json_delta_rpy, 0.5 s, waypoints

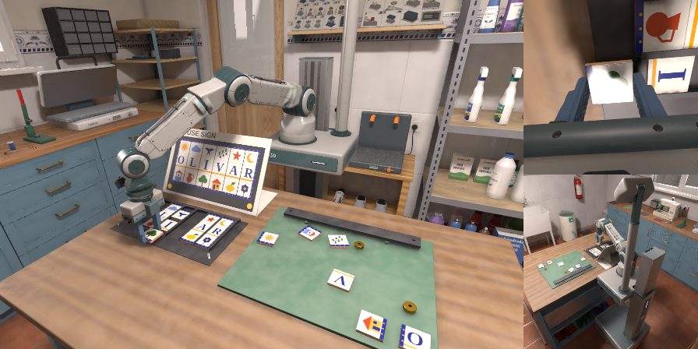R 710 -202 28, 1 0 -100, -100 -2 -1, 49. Base. Camera 1148 423 531, -79 -44 -43, -47 88 -3

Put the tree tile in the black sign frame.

{"arm": {"position": {"x": -16.2, "y": 0.2, "z": -12.8}, "grip": 0.35}, "base": {"forward": 0.2, "left": 0.0, "turn_left": 0.0}}
